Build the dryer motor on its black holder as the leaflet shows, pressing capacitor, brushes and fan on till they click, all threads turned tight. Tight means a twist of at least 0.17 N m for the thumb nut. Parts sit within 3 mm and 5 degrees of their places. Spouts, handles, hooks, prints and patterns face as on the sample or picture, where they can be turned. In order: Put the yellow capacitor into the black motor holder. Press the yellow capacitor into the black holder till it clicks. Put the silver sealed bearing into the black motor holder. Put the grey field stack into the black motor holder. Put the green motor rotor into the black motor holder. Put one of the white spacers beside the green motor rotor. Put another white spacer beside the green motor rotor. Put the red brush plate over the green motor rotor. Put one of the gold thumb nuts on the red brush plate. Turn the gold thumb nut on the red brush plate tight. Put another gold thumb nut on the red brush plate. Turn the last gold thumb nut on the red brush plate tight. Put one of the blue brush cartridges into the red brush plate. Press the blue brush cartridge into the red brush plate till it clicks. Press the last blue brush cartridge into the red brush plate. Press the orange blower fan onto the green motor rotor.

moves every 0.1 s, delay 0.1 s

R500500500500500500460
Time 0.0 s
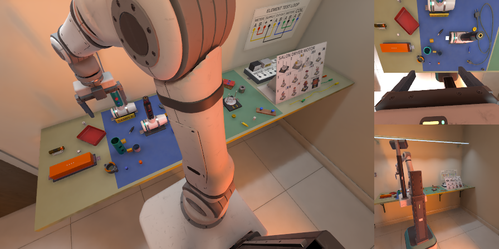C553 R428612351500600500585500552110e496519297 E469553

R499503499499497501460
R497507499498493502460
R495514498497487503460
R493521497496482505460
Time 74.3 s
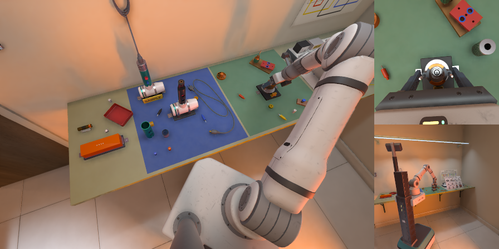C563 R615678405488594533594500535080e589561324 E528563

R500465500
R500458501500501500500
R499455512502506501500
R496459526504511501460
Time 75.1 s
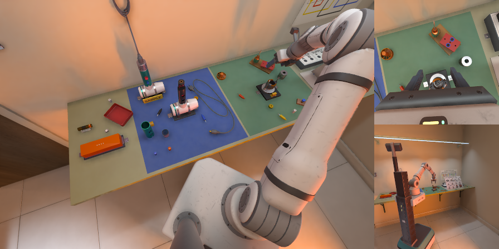C563 R613654424496590543599500510060e581559326 E528563

R492487568510523499500
R492486565510522498500
R493494556509520498500
R495503543508517498500
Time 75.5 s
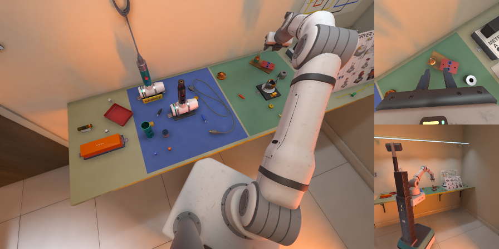C563 R609649450511584552598500479027e575573336 E528563

R498512525506511499500
R500514511503506499500
R501510502
hold
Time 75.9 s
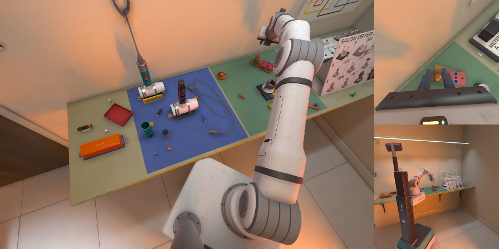C563 R608653460520581555594500466027e573582341 E528563

hold
hold
hold
R500507499
R499514498
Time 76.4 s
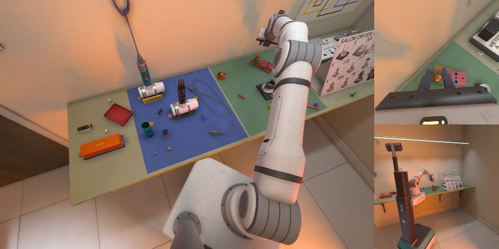C563 R608654460520581555594500466027e573582341 E528563

R499522497
R499524498
R499526498
R499524499
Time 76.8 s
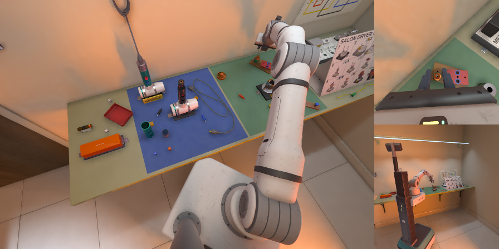C563 R608663459520581555594500466027e574585342 E528563

R499519500
R500511500
R500505500
hold
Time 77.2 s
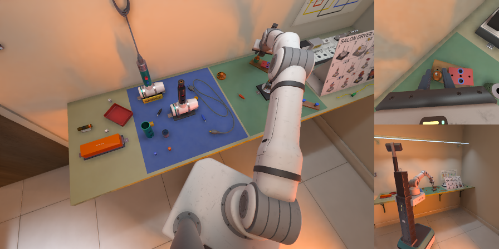C563 R608669459520581555594500466027e574588343 E528563

R500500500
R500500500501500500473
hold
R500499499500500500500
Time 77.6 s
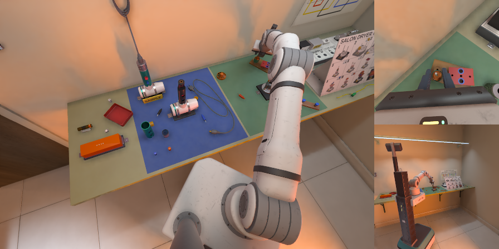C563 R608670459520581556594500466023e574588343 E528563

hold
hold
hold
hold
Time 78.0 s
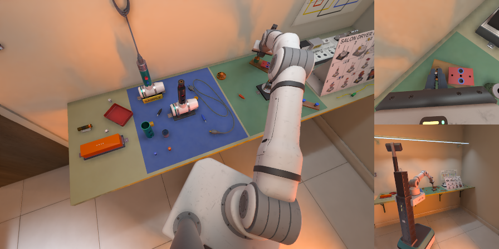C563 R608670459520581556594500466005e574588343 E528563

hold
R500490500
R500479499
R502465492500503500500
R503461481500507500500
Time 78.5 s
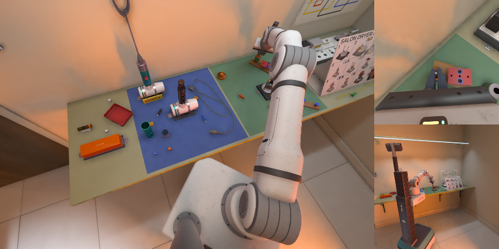C563 R608663458521581555594500465005e573583341 E528563

R506466461499513500500
R509476443498517501500
R511480432498518501500
R511478430499519501500
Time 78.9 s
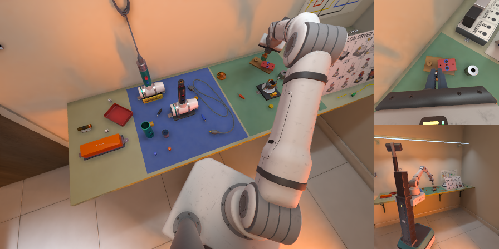C563 R611652438531582549585500447005e572561331 E528563

R511475431500519500500
R511475434500519499500
R510488441501517499500
R508506452501515499500
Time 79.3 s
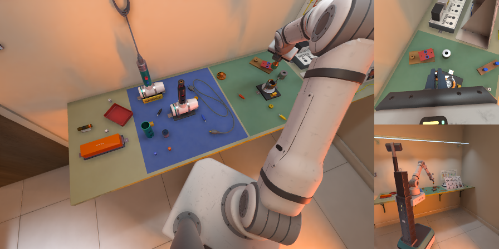C563 R616644413542581541569501428005e569543317 E528563

R505527471500510499500
R503537489
R500535498
R500524500
